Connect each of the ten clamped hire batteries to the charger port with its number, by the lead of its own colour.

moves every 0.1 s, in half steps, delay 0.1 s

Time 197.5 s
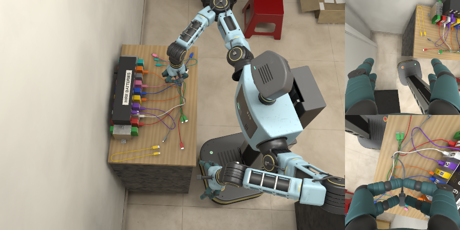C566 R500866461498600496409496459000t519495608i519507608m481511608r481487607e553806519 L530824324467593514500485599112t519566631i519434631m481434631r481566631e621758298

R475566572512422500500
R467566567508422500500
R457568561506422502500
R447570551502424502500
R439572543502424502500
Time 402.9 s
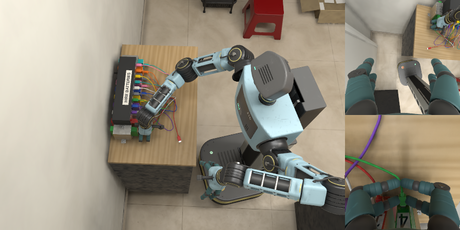C566 R461909404492600500492500400000t519490608i519504608m481512607r481488607e515847462 L530824324467593514500485599112t519566631i519434631m481434631r481566631e621758298

R496500502
hold
hold
R494500502t500509494i500487489m500489492r500511492
R492500502t500513489i500482482m500483485r500517485
R490500502i500481481m500482484r500518484
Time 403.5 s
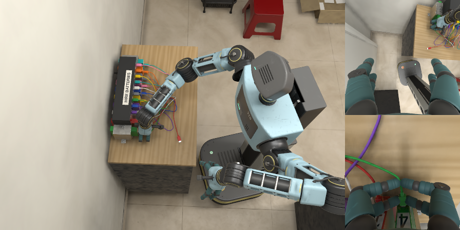C566 R461909404492600500492500400000t519491607i519502607m481511607r481489607e515847461 L530824324467593514500485599112t519566631i519434631m481434631r481566631e621758298

R488500502t500512490
Rr500518484
hold
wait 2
R488502502
R486502504
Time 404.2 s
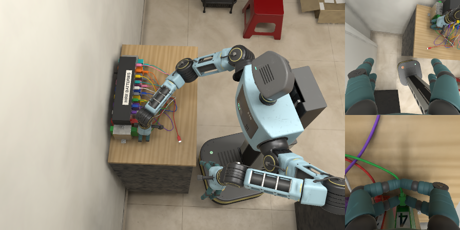C566 R460909404491600500492499400000t519492607i519502607m481511607r481489607e515847461 L530824324467593514500485599112t519566631i519434631m481434631r481566631e621758298

R484502504
R482502504
R482502504
hold
hold
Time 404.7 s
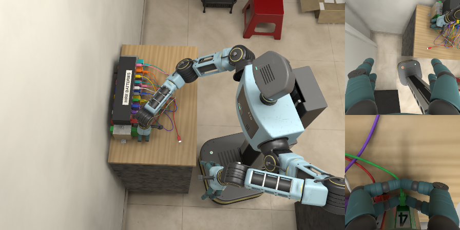C566 R459910404491600500492499400000t519492607i519502607m481511606r481489607e514847460 L530824324467593514500485599112t519566631i519434631m481434631r481566631e621758298

hold
R492500502i500483483m500483485
R496498502t500508494i500489489m500487490r500514489
R500498502t500501499i500502498m500495498r500505497
R502498502t500495502i500511502m500502502r500498502
